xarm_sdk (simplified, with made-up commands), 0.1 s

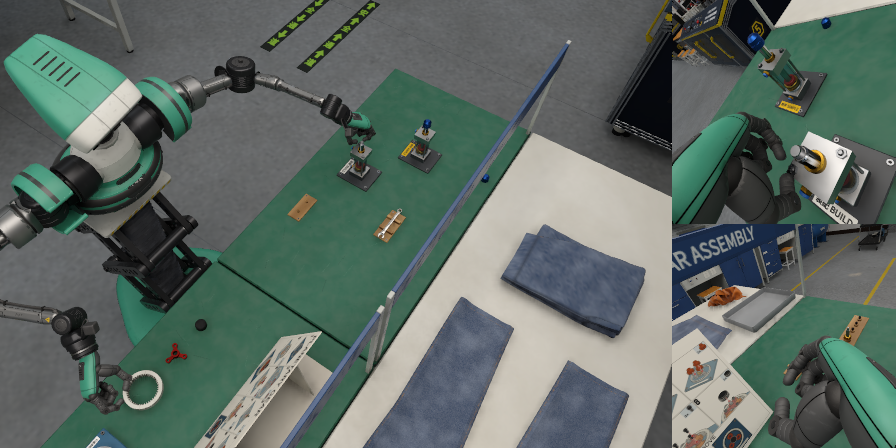R 532 -442 272, 69 27 -67, 35 -94 -1, 6, tips 17 32 106, 18 62 108, 7 43 74, -9 40 66, -22 39 59. L 474 640 134, -1 0 -100, -53 -85 1, 8, tips 18 -31 106, 20 -63 108, 6 -44 71, -10 -41 61, -22 -40 56. Base. Camera 1123 -468 1574, -30 45 -84, 82 57 2
right.set_servo_cartesian([532.2, -441.5, 271.9, -178.9, -47.9, 19.6])
right.set_gripper_position(56)
right.move_thumb(16.8, 31.6, 105.9)
right.move_index(17.8, 62.4, 108.0)
right.move_middle(6.7, 43.4, 74.1)
right.move_ring(-9.5, 40.3, 65.6)
right.move_little(-21.6, 39.3, 59.1)
left.set_servo_cartesian([473.8, 640.3, 133.8, 179.6, 0.2, -31.8])
left.set_gripper_position(67)
left.move_thumb(17.9, -31.0, 106.2)
left.move_index(19.7, -62.9, 108.0)
left.move_middle(6.0, -44.3, 71.3)
left.move_ring(-9.7, -40.9, 61.3)
left.move_little(-21.8, -40.1, 55.7)
base.move(0.0, 0.0, 0.0)

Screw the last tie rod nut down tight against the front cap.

right.set_servo_cartesian([532.4, -441.9, 271.7, -178.8, -48.0, 19.6])
right.move_thumb(16.9, 31.5, 105.9)
right.move_index(17.6, 62.6, 108.3)
right.move_middle(6.7, 43.5, 74.3)
right.move_ring(-9.5, 40.4, 65.2)
right.move_little(-21.4, 39.3, 58.4)
left.set_servo_cartesian([474.4, 637.3, 133.5, 179.6, 0.2, -8.8])
left.set_gripper_position(66)
left.move_thumb(18.0, -31.1, 106.3)
left.move_index(18.5, -62.7, 108.1)
left.move_middle(5.8, -43.2, 73.2)
left.move_ring(-9.7, -41.0, 62.1)
left.move_little(-20.9, -39.1, 58.0)
